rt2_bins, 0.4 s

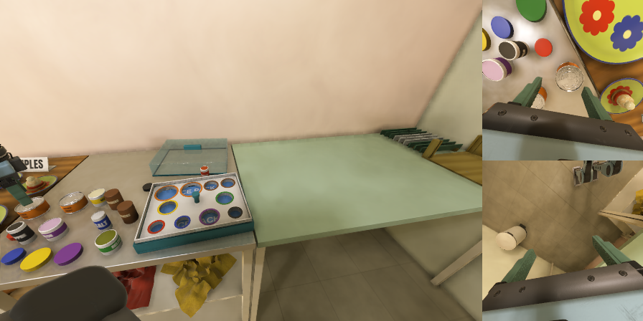R 339 -369 337, 0 0 -100, 0 100 0, 110. L 218 812 83, 0 -1 -100, 9 100 -1, 78. Base. Head 30 32. Camera 212 44 450, 74 42 -53, 49 -87 0

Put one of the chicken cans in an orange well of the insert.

0 128 128 128 128 128 128 0 125 136 118 127 128 128 74 128 128 128 128 128
